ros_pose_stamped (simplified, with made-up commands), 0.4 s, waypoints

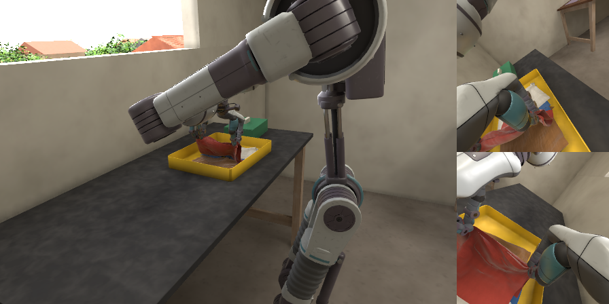R 542 -436 119, 0 1 -100, 24 97 1, 0, tips 18 43 152, 27 59 153, 6 63 153. L 353 -391 119, -1 0 -100, 24 97 0, 0, tips 20 -45 153, 30 -61 154, 6 -59 152. Base. Camera -16 906 565, 28 -90 -35, -96 -29 -3
right_pose: {position: {x: 0.5420, y: -0.4358, z: 0.1192}, orientation: {x: -0.119, y: -0.993, z: -0.005, w: 0.001}}
right_gripper: {position: 0.0000}
right_thumb: {thumb_x: 0.0178, thumb_y: 0.0427, thumb_z: 0.1520}
right_index: {index_x: 0.0267, index_y: 0.0588, index_z: 0.1534}
right_middle: {middle_x: 0.0061, middle_y: 0.0630, middle_z: 0.1527}
left_pose: {position: {x: 0.3525, y: -0.3912, z: 0.1194}, orientation: {x: -0.122, y: -0.993, z: 0.001, w: 0.003}}
left_gripper: {position: 0.0000}
left_thumb: {thumb_x: 0.0202, thumb_y: -0.0445, thumb_z: 0.1531}
left_index: {index_x: 0.0300, index_y: -0.0609, index_z: 0.1544}
left_middle: {middle_x: 0.0060, middle_y: -0.0588, middle_z: 0.1524}
base: {forward: 0.0000, left: 0.0000, turn_left: 0.000}

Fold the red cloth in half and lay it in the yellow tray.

right_pose: {position: {x: 0.5477, y: -0.4090, z: 0.1010}, orientation: {x: -0.119, y: -0.993, z: -0.005, w: 0.001}}
right_thumb: {thumb_x: 0.0235, thumb_y: 0.0630, thumb_z: 0.1454}
right_index: {index_x: 0.0286, index_y: 0.0453, index_z: 0.1478}
right_middle: {middle_x: 0.0064, middle_y: 0.0583, middle_z: 0.1505}
left_pose: {position: {x: 0.3580, y: -0.3641, z: 0.1004}, orientation: {x: -0.122, y: -0.993, z: 0.000, w: 0.004}}
left_thumb: {thumb_x: 0.0239, thumb_y: -0.0684, thumb_z: 0.1444}
left_index: {index_x: 0.0287, index_y: -0.0450, index_z: 0.1474}
left_middle: {middle_x: 0.0064, middle_y: -0.0549, middle_z: 0.1502}
